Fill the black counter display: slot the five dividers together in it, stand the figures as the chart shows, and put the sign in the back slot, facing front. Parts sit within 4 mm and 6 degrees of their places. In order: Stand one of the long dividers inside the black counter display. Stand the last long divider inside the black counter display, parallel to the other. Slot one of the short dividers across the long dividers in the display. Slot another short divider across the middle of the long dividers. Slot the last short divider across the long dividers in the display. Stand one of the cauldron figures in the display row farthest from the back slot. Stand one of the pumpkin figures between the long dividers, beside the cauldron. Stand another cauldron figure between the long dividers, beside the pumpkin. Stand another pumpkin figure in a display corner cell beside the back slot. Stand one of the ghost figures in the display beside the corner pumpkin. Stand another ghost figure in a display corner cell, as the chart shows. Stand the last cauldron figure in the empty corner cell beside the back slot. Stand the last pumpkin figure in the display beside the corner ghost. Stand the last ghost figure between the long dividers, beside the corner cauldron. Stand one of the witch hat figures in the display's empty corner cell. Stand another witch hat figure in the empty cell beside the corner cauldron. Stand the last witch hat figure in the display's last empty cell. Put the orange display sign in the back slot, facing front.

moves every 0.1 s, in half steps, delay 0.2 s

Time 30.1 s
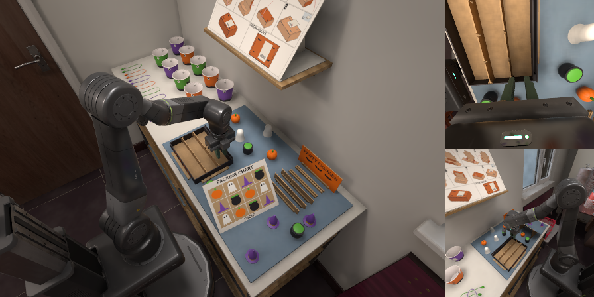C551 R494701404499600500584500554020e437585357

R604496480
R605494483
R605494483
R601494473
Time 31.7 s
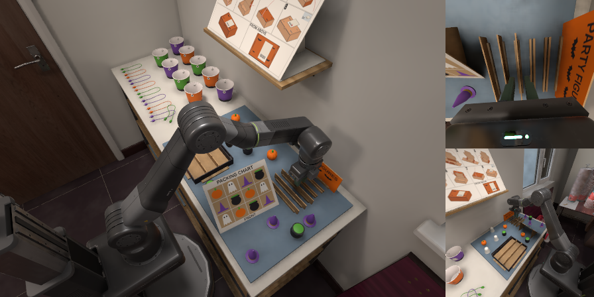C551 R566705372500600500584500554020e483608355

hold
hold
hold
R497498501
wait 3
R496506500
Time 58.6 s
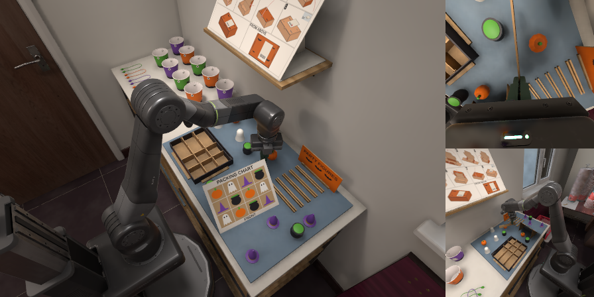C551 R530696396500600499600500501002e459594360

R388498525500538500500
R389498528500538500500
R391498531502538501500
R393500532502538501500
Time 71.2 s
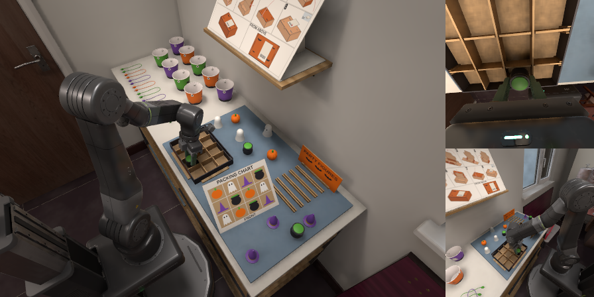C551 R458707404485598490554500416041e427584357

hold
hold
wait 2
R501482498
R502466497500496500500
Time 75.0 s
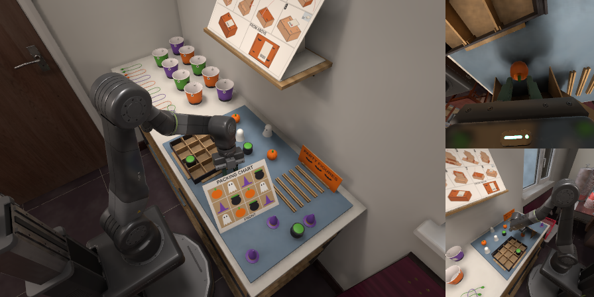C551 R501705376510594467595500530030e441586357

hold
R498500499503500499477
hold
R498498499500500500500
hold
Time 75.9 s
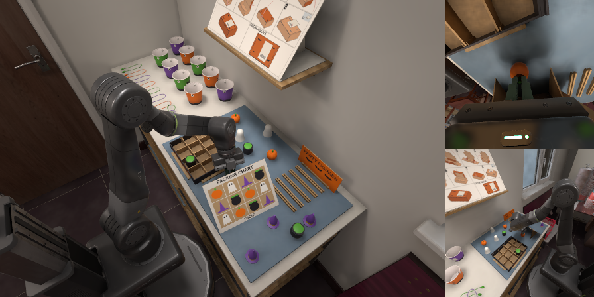C551 R501706376510594467595500530007e441586357

hold
R498500499
hold
R497490501500502500500
R496474502500506500500
R489460510500516500500
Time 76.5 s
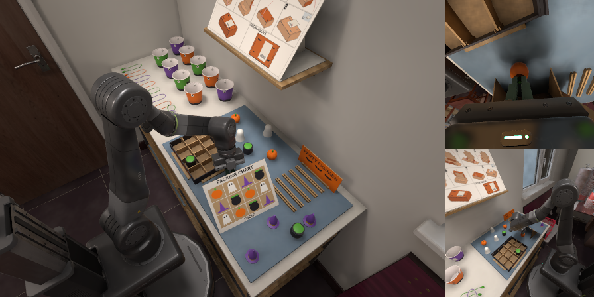C551 R501706376510594467595500530007e441587357

R478452522500528500500
R469452533500536500500
R466458538500538500500
R462464541500538500500
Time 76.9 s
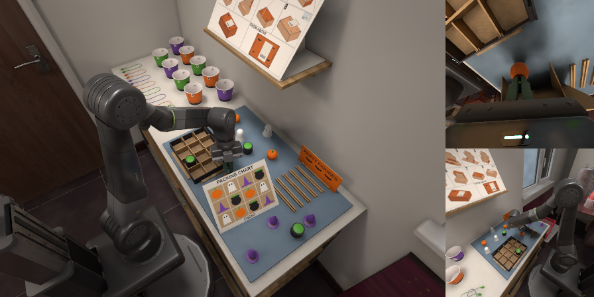C551 R498697380505594466599500515007e438585355

R460470544500538500500
R458478545500538500500
R456486548502538501500
R456492548502538501500
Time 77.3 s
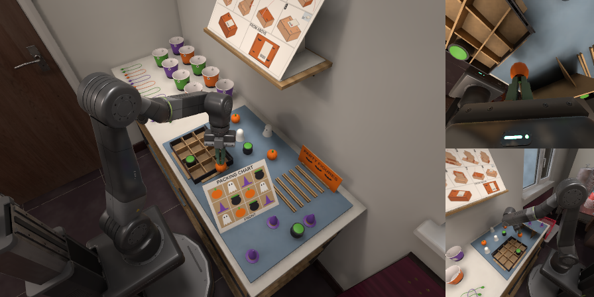C551 R490690389496594466599499486007e435585356

R455498550500538500500
R455502550499538502500
R455504550502538501500
R458508547502536501500
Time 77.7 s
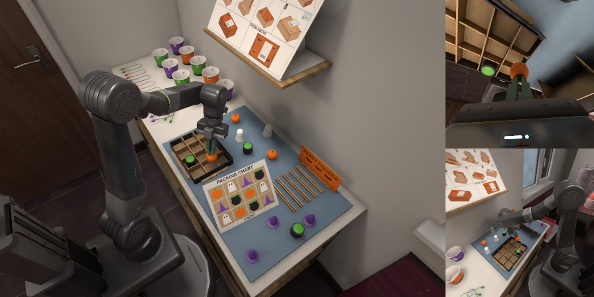C551 R480689400487594468591499459007e434586360

R461514542502534501500
R473518530500526500500
R484518516500518500500
R493514505
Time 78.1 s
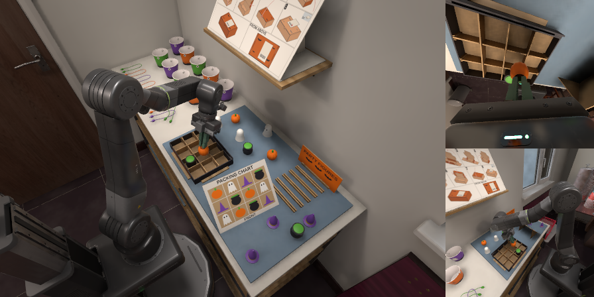C551 R472691410479594473578500437007e434587364

R497506501502504501500
hold
hold
hold
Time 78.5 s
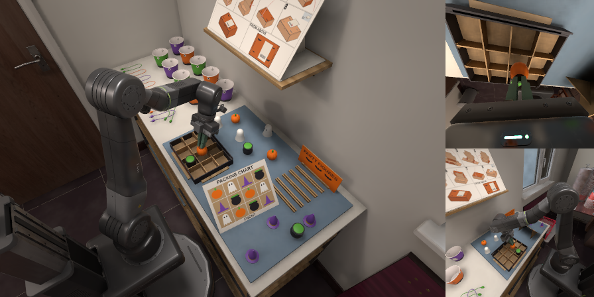C551 R470694412477594475573500432007e434588366

hold
R500498496
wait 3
R499510497
R499526497
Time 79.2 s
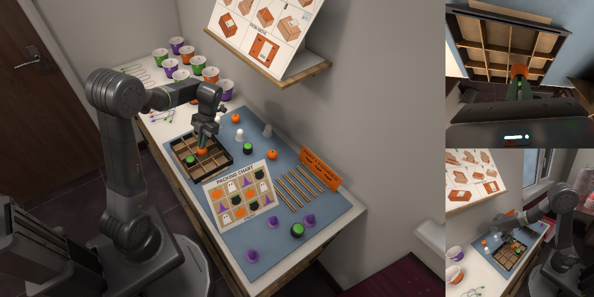C551 R470694411477594475573500432007e434588366

R499538497
R498542499
R498536499
R499526497500498500511
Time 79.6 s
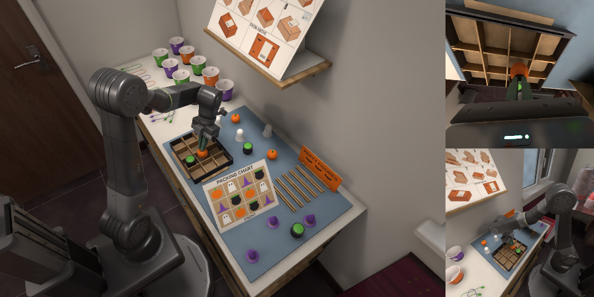C551 R470699411477594475573500432007e436589368

R499512497
hold
hold
hold
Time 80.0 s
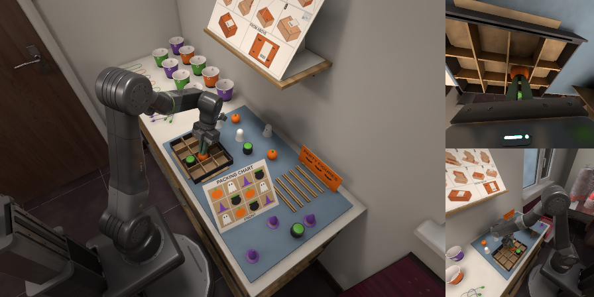C551 R470705411477594475574500433007e437591371

hold
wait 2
R501484498501502498500
R505468499
R522462501505504496500
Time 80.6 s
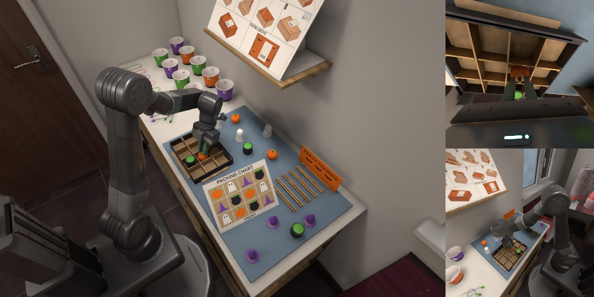C551 R470705411477594475574500433018e437591371

R545468506510508492538
R573478510512512488500
R593488515513514486500
R602496516513514486500
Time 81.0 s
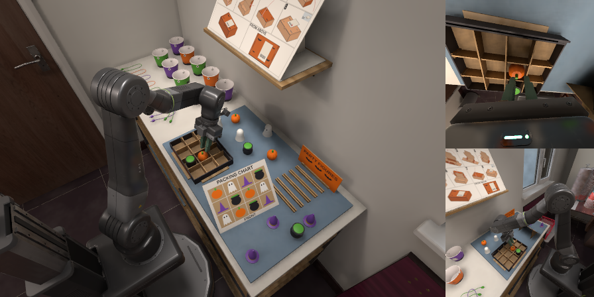C551 R475698412479596479571500430018e437589367

R602496516514514485500
R602498516512516484500
R602498516512514484500
R592502512511512485500
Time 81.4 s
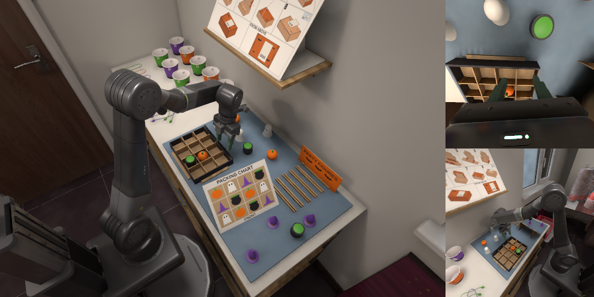C551 R496697416487599490564500423056e444591368

R578504509510512487500
R552508507506508490500
R527512504504504493500
R509508501503502495500
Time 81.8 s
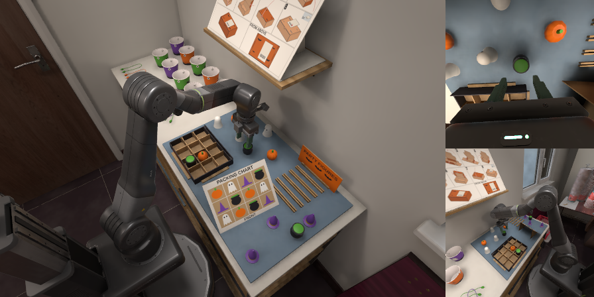C551 R516697419497600498556500417056e453595370

R501502498
hold
hold
R497510501
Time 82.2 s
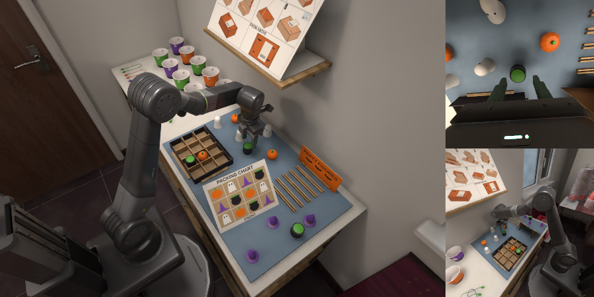C551 R520699419500600500554500416056e454596371

R496522502
R496536502
R496542502
R497534501
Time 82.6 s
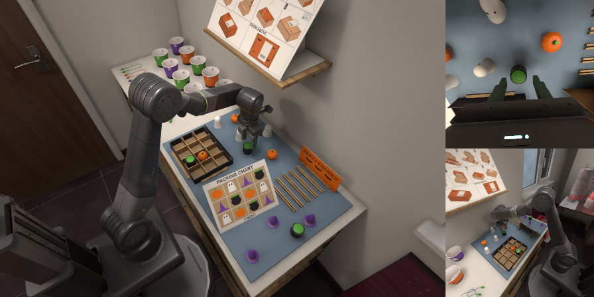C551 R520701420500600500554500416056e455597372

R498520499
R499508497
hold
hold
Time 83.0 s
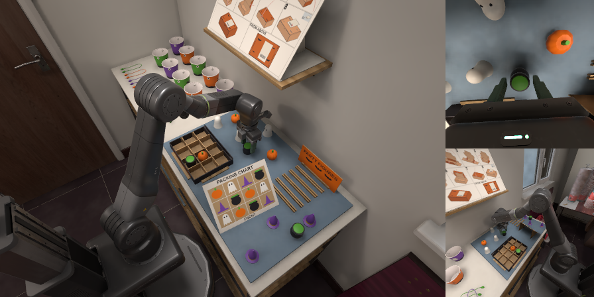C551 R520709420500600500554500416056e457599374

R498498499500500500482
hold
hold
hold
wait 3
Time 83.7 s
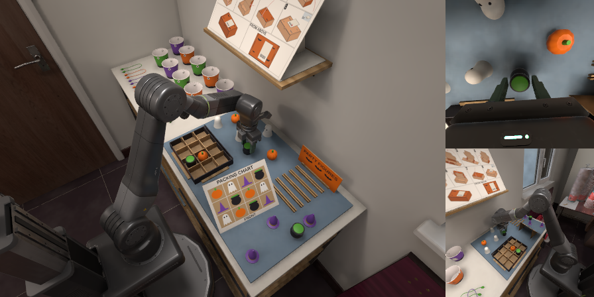C551 R520709420500600500554500416041e457599375

R499500497500500500496
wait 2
R494484499500500500505
R484466500
R454450503
R424446507
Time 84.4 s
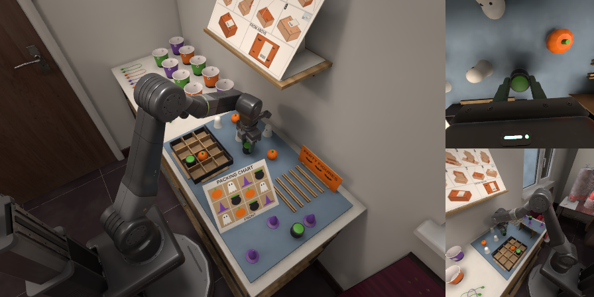C551 R519707420500600500554500416041e456599374

R403450508
R396458507
R395470506
R396482504
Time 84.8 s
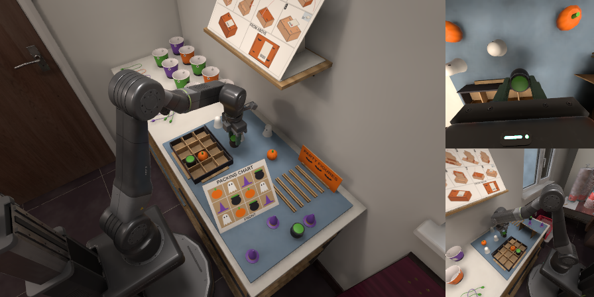C551 R502697422501600500554500416041e445592369

R392490502
R391494501
R397502502
R411510501
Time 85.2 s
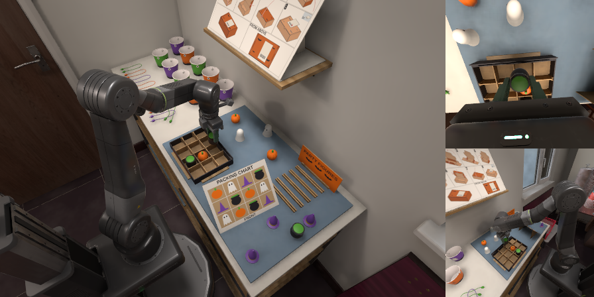C551 R479693423501600500554499416041e432586362

R442516501
R469518501
R488512500
R497504498
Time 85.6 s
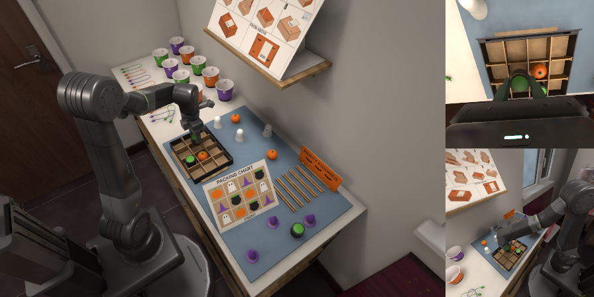C551 R463696424501600500554500416041e425584358

hold
hold
hold
R501512498
R501526498
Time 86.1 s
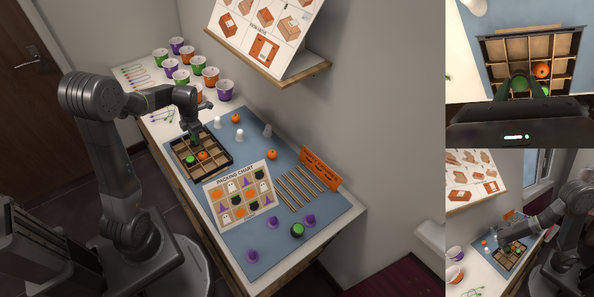C551 R462697424500600500554500416041e425584359

R500538500
R500540500
R499536497
R499526497500500500510
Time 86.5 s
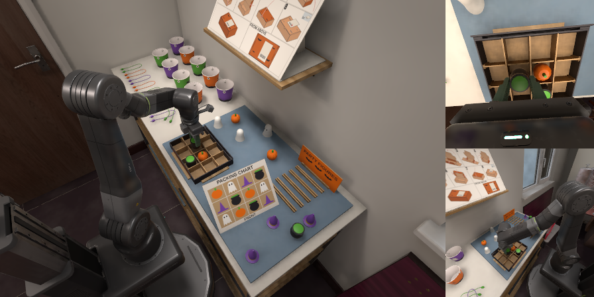C551 R462702424500600500554500416041e426585362

R499514497500500500506
hold
hold
hold
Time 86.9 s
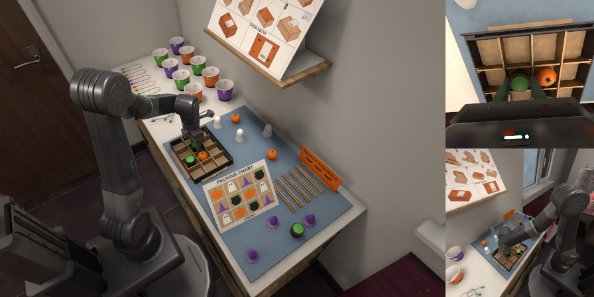C551 R462708424500600500554499416041e427587366

hold
hold
hold
R501480498
R503464502
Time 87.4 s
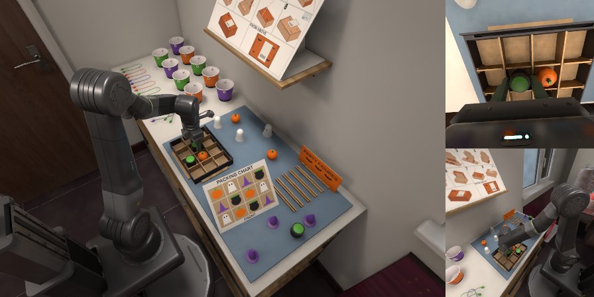C551 R462708424500600500554500416047e427587366

R516458516
R532462533500500500483
R553472552
R569482568
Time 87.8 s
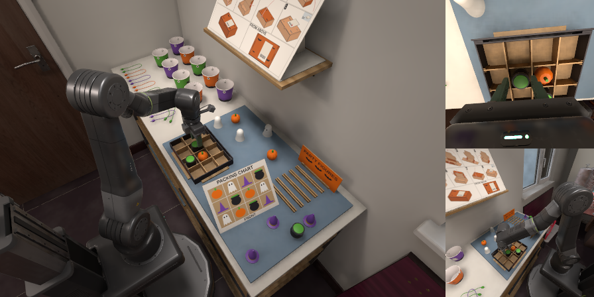C551 R465701426500600500554500416047e426586364

R576490577
R576492577
R574492576
R577492575
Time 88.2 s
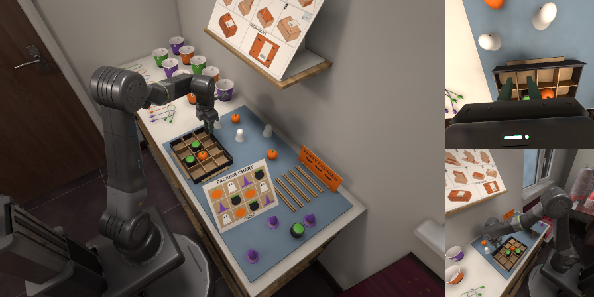C551 R479698441500600499554499416030e433591374

R577494575
R575494574
R566498569
R558502559
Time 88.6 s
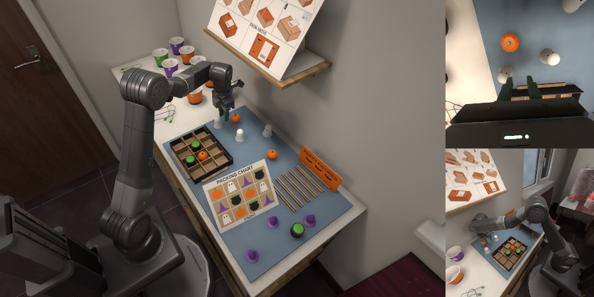C551 R496697458500600499554499416030e443602388

R541506540
R525510521
R509506508
hold
